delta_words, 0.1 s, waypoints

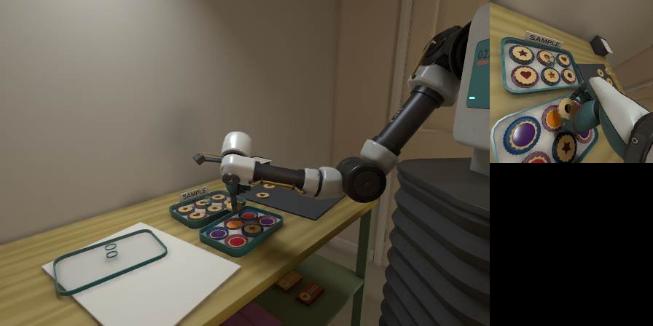R -42 335 770, 0 100 0, -3 0 100, 29, tips 14 16 125, 15 77 125, 6 44 66, -10 42 58, -21 41 53. Base. Camera 411, -1 26 97, 100 3 0

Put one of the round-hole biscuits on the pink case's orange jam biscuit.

R left 3 down 18 near 18 tipaway 0 close 14t500507499i501494499m500500500r500500500l501500501 B499501500
